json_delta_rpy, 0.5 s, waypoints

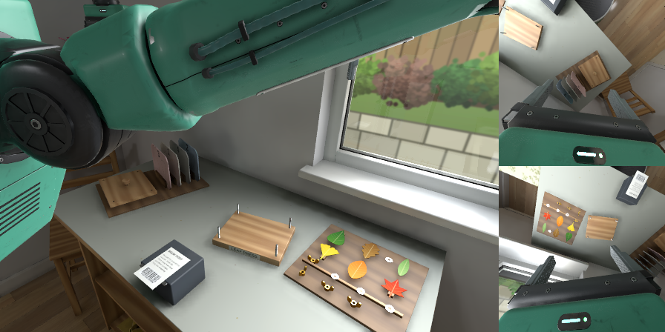R 445 -532 530, 0 0 -100, 0 100 0, 110. L 608 22 540, 0 0 -100, 0 100 0, 110. Base. Camera -188 -454 614, 89 10 -45, 12 -99 1

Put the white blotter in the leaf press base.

{"right": {"position": {"x": -1.5, "y": -0.7, "z": 0.5}, "rotation": {"roll": 0.1, "pitch": -0.1, "yaw": 0.0}}, "left": {"position": {"x": -1.8, "y": -1.1, "z": 1.1}, "rotation": {"roll": 0.0, "pitch": -0.1, "yaw": -0.1}}, "base": {"forward": 3.7, "left": 19.2, "turn_left": 7.6}}
